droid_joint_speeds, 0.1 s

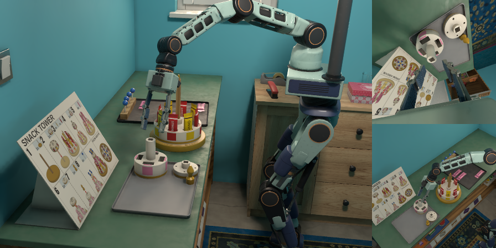R joints -32 67 31 51 -15 44 -33, 519 608 938, 6 47 -88, -99 13 0, 54. Torso joints 397. Base. Camera 78 1913 1518, 22 -90 -39, -97 -25 2

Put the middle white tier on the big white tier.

[-0.04, 0.15, -0.01, -0.14, -0.01, -0.02, -0.03, 0.61, -0.002, 0.000, 0.000, 0.00]
